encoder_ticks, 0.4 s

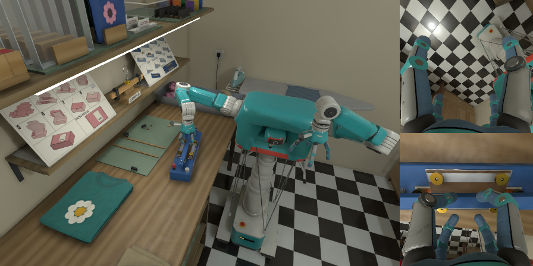R joints -37 91 50 132 -79 97 69, 246 -461 954, -1 -1 -100, -82 58 1, 43, tips 0 -28 123, 29 0 123, 0 28 123, -27 0 123. L joints 107 47 -53 94 -66 115 -11, 399 131 1164, 1 0 -100, 0 -100 0, 126, tips 0 73 123, 73 0 123, 0 -73 123, -73 0 123. Torso joints 381. Base. Camera 1241 -85 1773, -78 -24 -58, -32 95 4
1625,3081,2618,3550,1153,3150,2831,43,0,-28,123,29,0,123,0,28,123,-27,0,123,3267,2587,1445,3113,1299,3359,1919,126,0,73,123,73,0,123,0,-73,123,-73,0,123,381,0,0,2048

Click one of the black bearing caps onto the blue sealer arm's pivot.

1635,3086,2636,3545,1173,3171,2835,47,0,-30,122,30,0,123,0,30,123,-30,0,123,3267,2587,1445,3113,1299,3359,1919,126,0,73,123,73,0,123,0,-73,123,-73,0,123,381,0,0,2048
